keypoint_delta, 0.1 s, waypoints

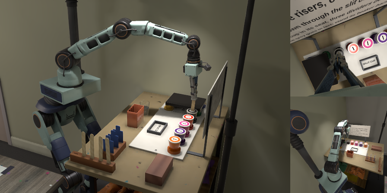R 267 617 1379, 9 99 -5, -48 0 -88, 1. Base. Camera 775, 1 41 91, 100 -2 0

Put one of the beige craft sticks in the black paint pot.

R499505500498500497503500505 B500500500
